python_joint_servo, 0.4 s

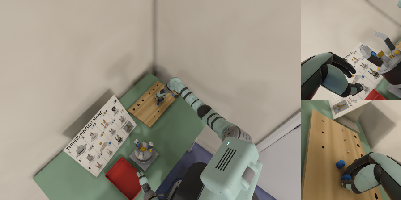R joints 40 37 12 47 84 -88 -38, 570 -443 834, 0 1 -100, 78 62 1, 9, tips 13 29 104, 20 50 105, 6 50 105. L joints 44 62 -85 141 -21 -77 119, 379 94 955, 62 -32 -72, -64 32 -70, 24, tips 13 -21 104, 18 -58 105, 4 -58 105. Torso joints 283. Base. Camera 196 250 2086, 30 -44 -85, -84 -54 -1
right.servo_j([0.693, 0.644, 0.210, 0.816, 1.458, -1.530, -0.668])
right.gripper.move(0.009)
right.move_thumb(0.013, 0.029, 0.104)
right.move_index(0.020, 0.050, 0.105)
right.move_middle(0.006, 0.050, 0.105)
left.servo_j([0.766, 1.074, -1.481, 2.452, -0.368, -1.345, 2.082])
left.gripper.move(0.024)
left.move_thumb(0.013, -0.021, 0.104)
left.move_index(0.018, -0.058, 0.105)
left.move_middle(0.004, -0.058, 0.105)
torso.move(0.283)
base.move(0.000, 0.000, 0.000)

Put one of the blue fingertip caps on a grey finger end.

right.servo_j([0.691, 0.647, 0.209, 0.833, 1.462, -1.542, -0.650])
right.gripper.move(0.000)
right.move_thumb(0.014, 0.037, 0.102)
right.move_index(0.019, 0.046, 0.104)
right.move_middle(0.005, 0.046, 0.104)
left.move_index(0.018, -0.058, 0.106)
